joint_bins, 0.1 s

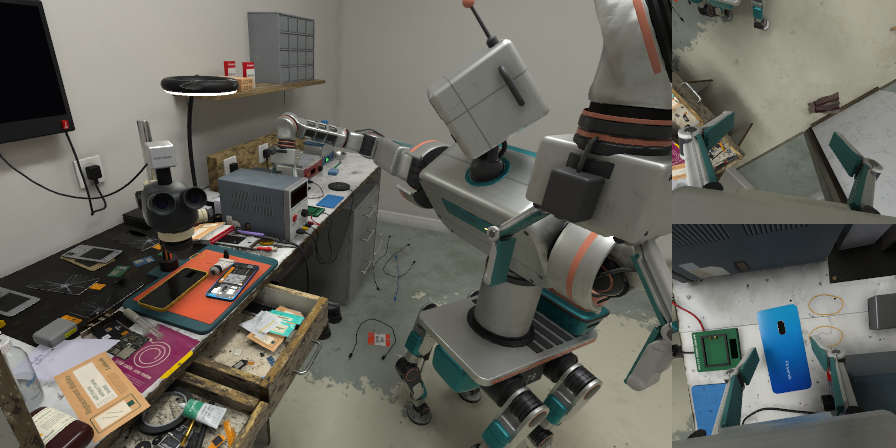R joints 135 97 -86 87 -118 118 83, 518 -686 139, 17 20 -97, 77 -64 0, 86. L joints 17 132 44 85 -103 138 152, 569 437 414, 0 0 -100, 0 100 0, 144. Torso joints 76. Camera 894 608 654, -39 -82 -43, -91 41 3

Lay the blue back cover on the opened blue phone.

127 128 127 128 129 126 128 146 128 128 128 128 128 128 128 255 128
